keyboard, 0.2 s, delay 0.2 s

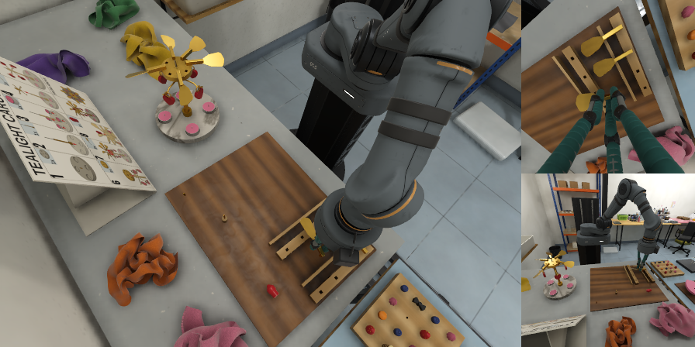R 182 610 141, 0 100 0, 78 0 -62, 15. Base. Camera 700, 7 89 45, 100 -8 0

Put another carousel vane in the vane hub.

> a31 r17 w40 e14 x6
